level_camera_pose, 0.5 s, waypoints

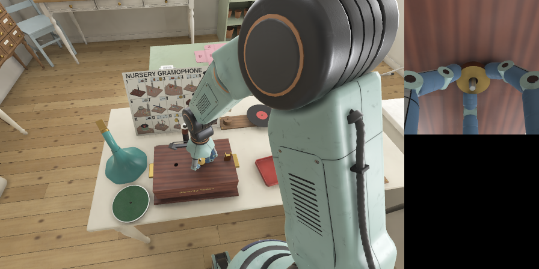R -6 636 339, 0 100 0, 40 0 92, 30, tips 0 -21 146, 21 13 146, -21 10 145. Base. Head -8 54. Camera 759, 0 81 59, 100 0 0
R499659335500600500540500592030t500500500i500500500m500500500 B500500500 E500500

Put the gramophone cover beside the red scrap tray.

R499636335500600500540500592016t500526486i467479476m533486480 E499500
